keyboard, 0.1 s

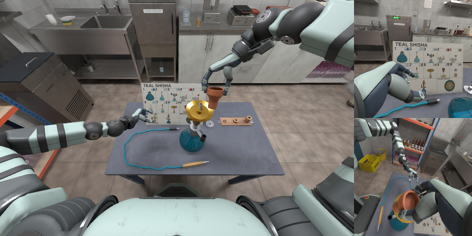R 129 276 305, -5 88 -48, -91 16 38, 49, tips 12 7 105, 17 69 105, 3 70 105, -11 65 102. L -137 520 372, 77 61 19, 25 -1 -97, 28, tips 12 -11 104, 12 -67 106, 5 -37 62, -8 -34 55. Base. Head 0 55. Camera 1459, 0 82 57, 100 0 0

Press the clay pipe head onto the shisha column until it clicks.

R> a3 r1 w1 i2 q3 j1 x15 L> x1
